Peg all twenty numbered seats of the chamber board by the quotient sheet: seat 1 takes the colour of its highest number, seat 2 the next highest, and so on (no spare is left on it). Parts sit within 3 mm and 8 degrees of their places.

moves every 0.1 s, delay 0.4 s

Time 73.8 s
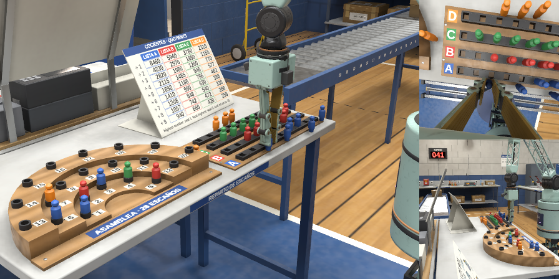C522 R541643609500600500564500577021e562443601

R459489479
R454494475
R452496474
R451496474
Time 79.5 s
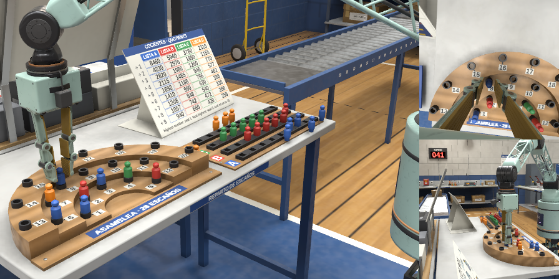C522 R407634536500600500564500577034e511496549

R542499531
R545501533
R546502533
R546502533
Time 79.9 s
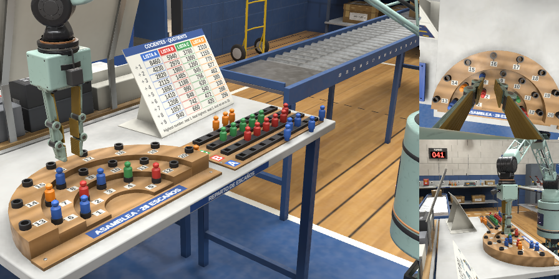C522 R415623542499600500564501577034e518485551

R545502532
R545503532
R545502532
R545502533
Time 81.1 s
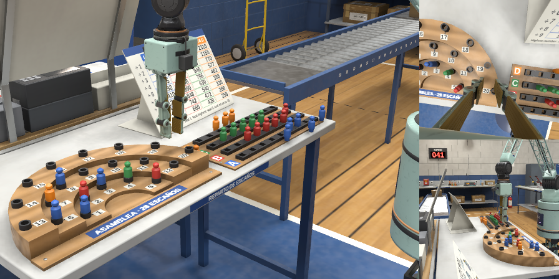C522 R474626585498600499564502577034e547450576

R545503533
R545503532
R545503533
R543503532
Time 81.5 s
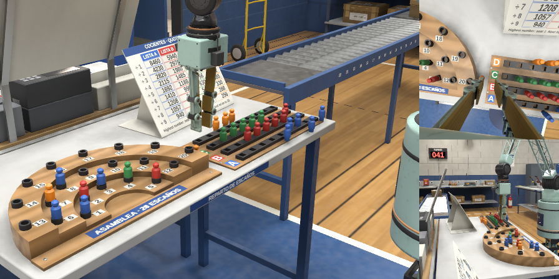C522 R494628599498600499564502577034e556444585

R540505529
R531507523
R520509515
R509508508
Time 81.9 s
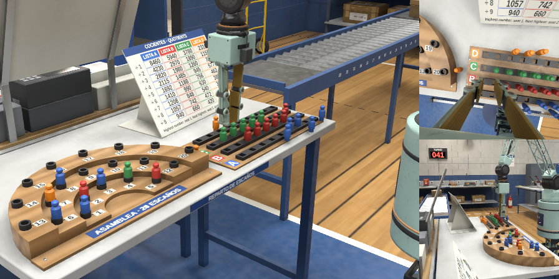C522 R514629614498600499564502577034e565439595

R503504503
hold
hold
hold
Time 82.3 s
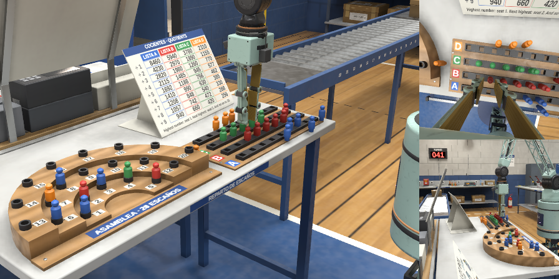C522 R526632622498600499564502577034e570439604

R499513500
R499524500
R499528500
R501522499
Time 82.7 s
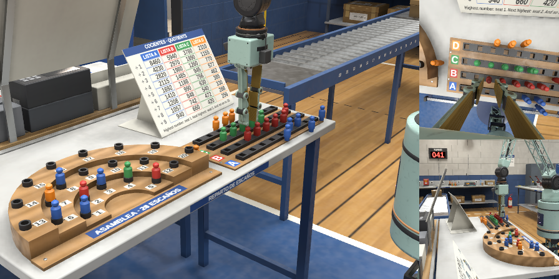C522 R526632623500600500564500577034e569439604

R500512500
R500504500
hold
hold
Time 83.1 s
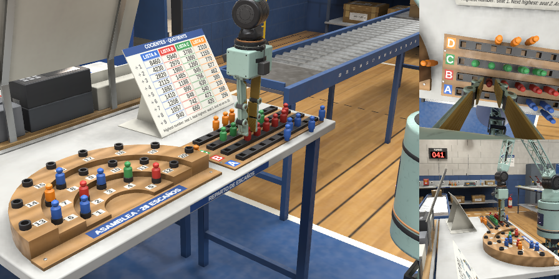C522 R526642623500600500564500577034e562445607

R500500500500500500481
hold
hold
hold
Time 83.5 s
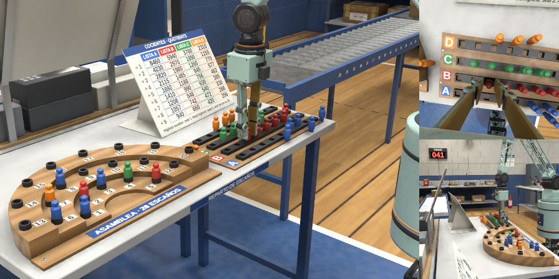C522 R526644623500600500564500577034e559447608

hold
hold
R500499500
R500493500500500500490
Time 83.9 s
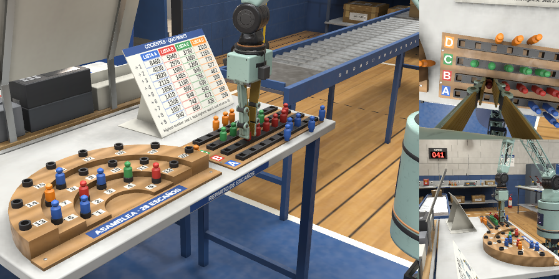C522 R526644623500600500564500577021e559447608

R500484500
R497474498
R492468495
R479474487
R466485480
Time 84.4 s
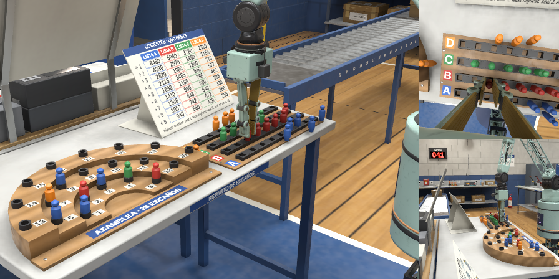C522 R526642623500600500564500577021e560446607

R457494475
R454496472
R453497471
R453497471
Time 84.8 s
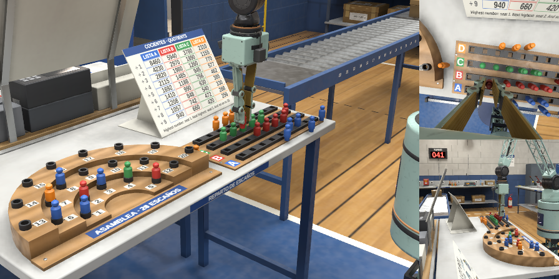C522 R520630619499600500564500577021e568439601

R453497472
R453497472
R453497472
R453497471
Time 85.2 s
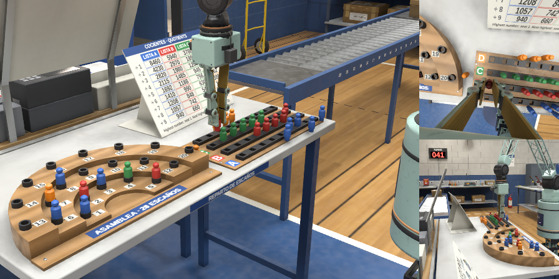C522 R500628607502600501564498577021e560442591

R453498472
R453498472
R453499472
R453501471
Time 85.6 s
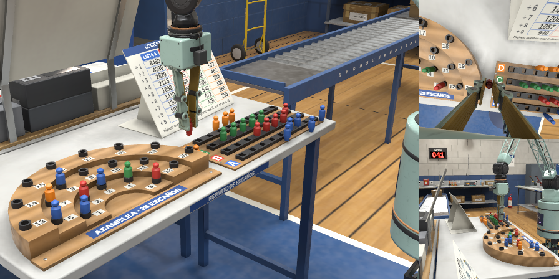C522 R480626594502600501564498577021e551448583

R453501471
R453502472
R453502472
R453502472
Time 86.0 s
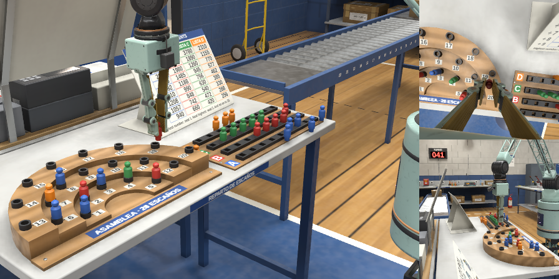C522 R460625582502600501564498577021e542455575

R453502472
R454503472
R459507475
R466512480
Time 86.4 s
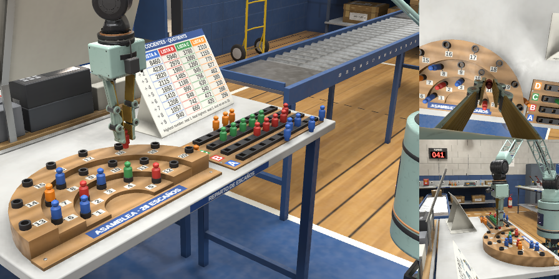C522 R439625569502600501564498577021e531466568

R478515488
R490516495
R498510499
hold
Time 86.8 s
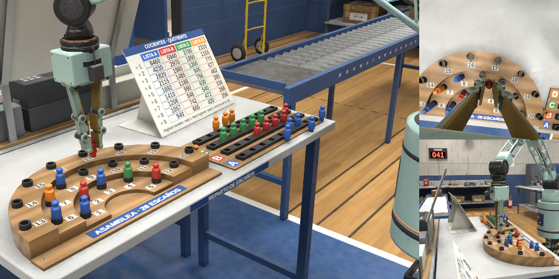C522 R421627557502600501564498577021e521479561

R500499500
hold
hold
hold
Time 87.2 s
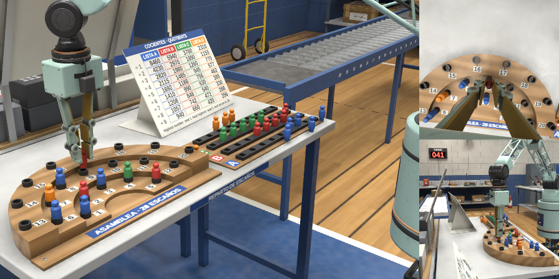C522 R417632555500600500564500577021e517486559

R500501500
R500504501
R500505501
R500505500
R500504500
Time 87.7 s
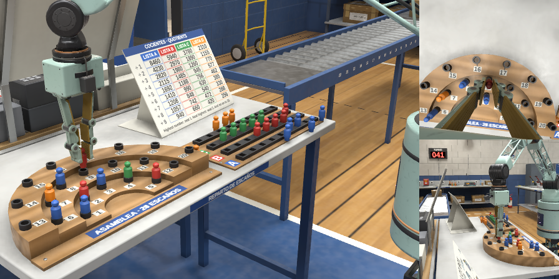C522 R417632555500600500564500577021e517485559

R500504500
R500504500
R500505500
R500506500
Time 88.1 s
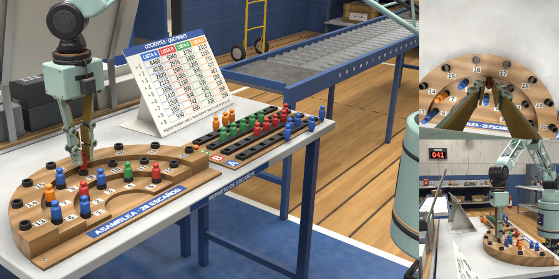C522 R417634555500600500564500577021e516486559

R500505500
R500503500
hold
hold
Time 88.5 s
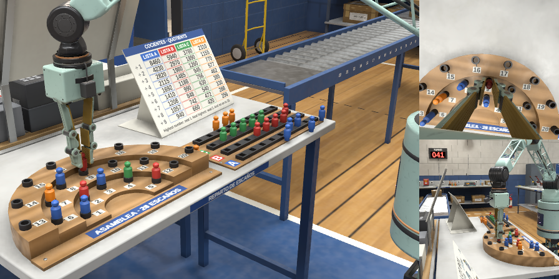C522 R416636555500600500564500577021e516487559

R500501500500500500513
hold
hold
hold
hold
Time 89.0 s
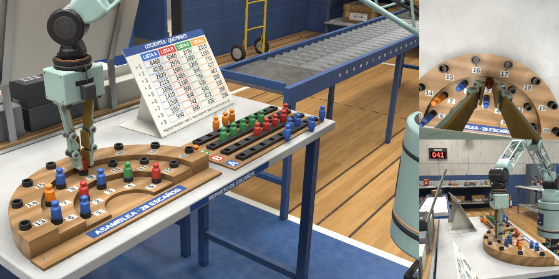C522 R416637555500600500564500577021e515488559

hold
R500496500
R500490500
R501479501
R503469502
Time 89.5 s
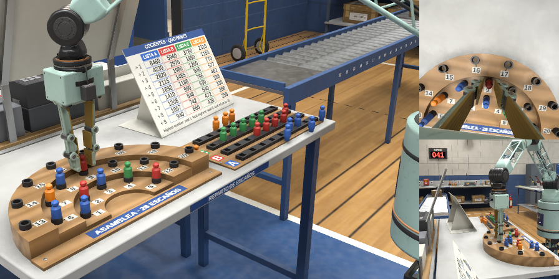C522 R416637555500600500564500577034e515488559

R510468507
R521480515
R531492523
R538498528
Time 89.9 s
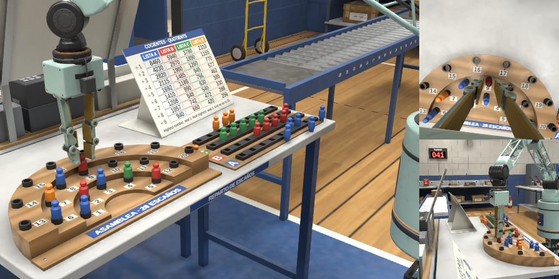C522 R417631555500600500564500577034e517485559

R541501530
R542503531
R542503530
R543503531
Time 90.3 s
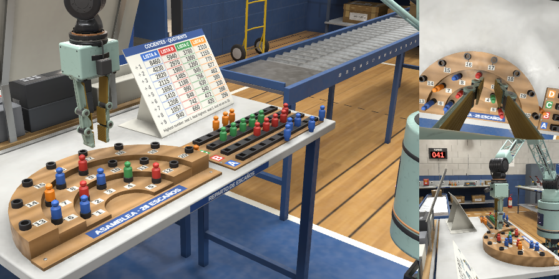C522 R427623563499600500564501577034e525474563

R543503531
R542503531
R542503530
R542503531
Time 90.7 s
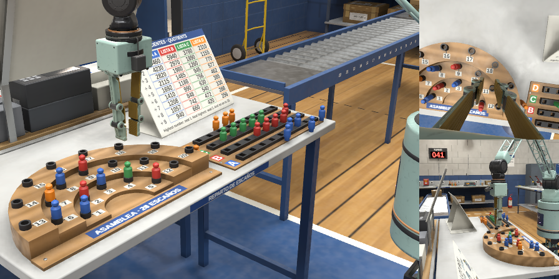C522 R446625576498600499564502577034e534463571

R542503531
R542503531
R542503531
R542503531
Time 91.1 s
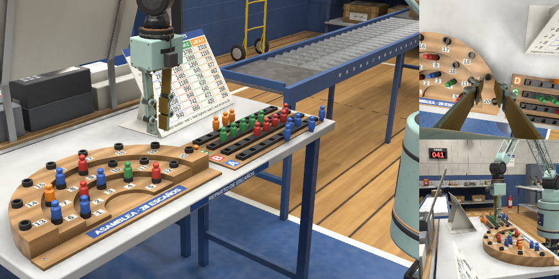C522 R464626590498600499564502577034e543454579

R542504530
R542503530
R540504529
R536506526
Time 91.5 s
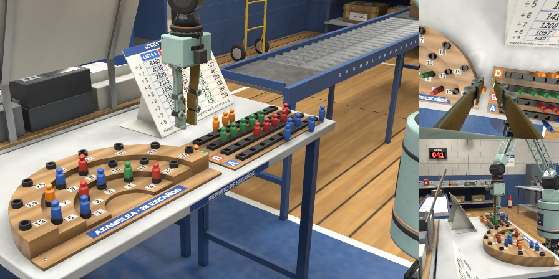C522 R483628604498600499564502577034e551448588

R527507520
R518509513
R509508507
hold
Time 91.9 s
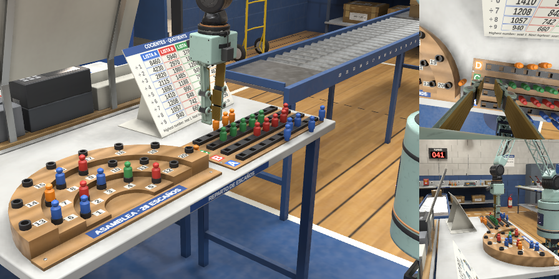C522 R501629617498600499564502577034e559444597

hold
hold
hold
R500512500
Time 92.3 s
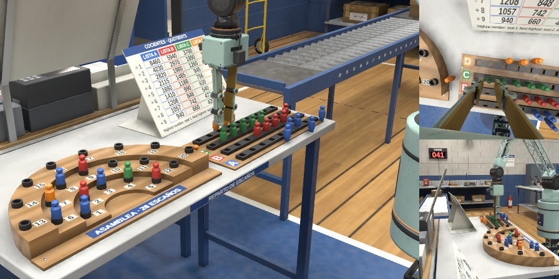C522 R508633622499600499564501577034e561444602

R499524500
R499528501
R500522500
R500512500
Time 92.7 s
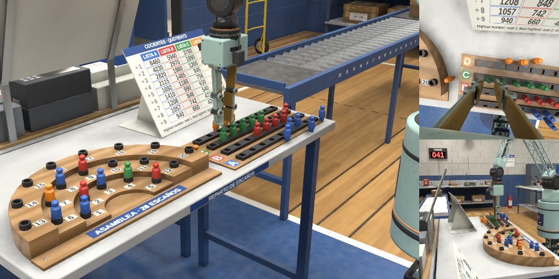C522 R508633622500600500564500577034e561444602

R500504500
hold
hold
hold
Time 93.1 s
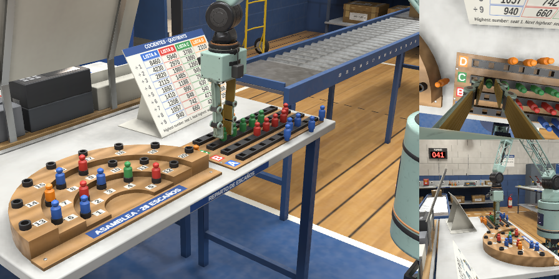C522 R508644622500600500564500577034e553451605

hold
R500500500500500500481
hold
hold
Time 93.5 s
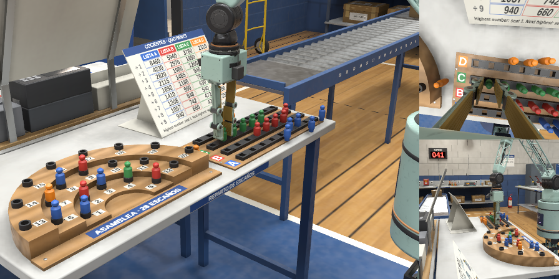C522 R508644622500600500564500577034e553451605

hold
hold
hold
R500496500
R500489500500500500490
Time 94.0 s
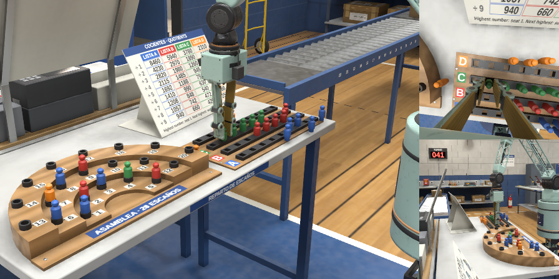C522 R508644622500600500564500577022e553451605

R498479499
R496470497
R488470490
R475478481
R463489474
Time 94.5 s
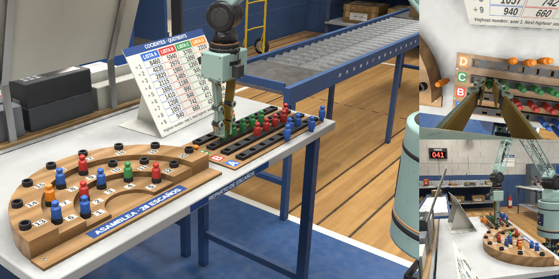C522 R508642622500600500564500577021e554450604

R457494470
R456496468
R456496468
R456496468
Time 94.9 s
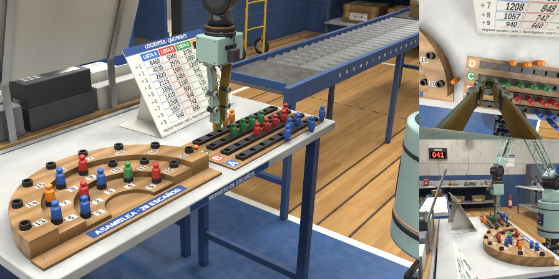C522 R502630618499600500564500577021e560444598

R456496468
R456497468
R456498468
R456500469
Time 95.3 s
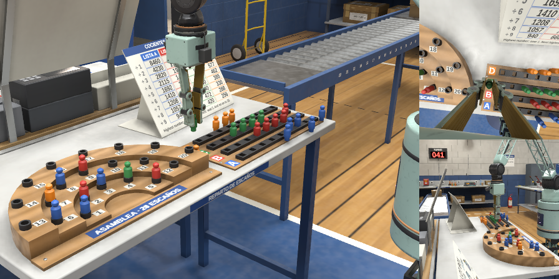C522 R483627604502600501564498577021e551448588

R456502469
R456502468
R455502468
R459505470
